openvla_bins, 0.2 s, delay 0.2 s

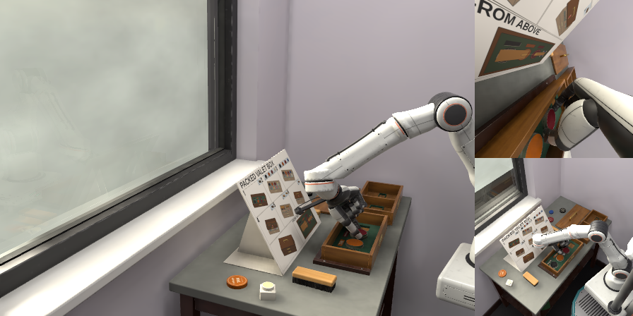R 403 243 1594, 59 79 15, 17 -30 94, 29, tips 21 32 176, 22 102 178, 9 64 89, -14 61 80, -31 60 72. Base. Camera 703, 1 -96 -27

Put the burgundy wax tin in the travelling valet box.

128 128 128 128 128 128 62 128 126 128 128 129 128 128 128 128 128 128 128 128 128 128 128 128 128
